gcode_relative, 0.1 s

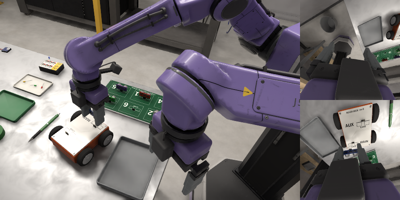R 598 -360 124, 2 1 -100, 31 -95 0, 44. L 553 -73 235, 0 0 -100, 0 -100 0, 94. Camera 732 68 639, -43 -55 -72, -82 57 6

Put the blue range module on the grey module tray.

T1 G91 G1 X-5.0 Y21.4 Z-2.8 A1.0 B-3.5 C0.0 S39.6
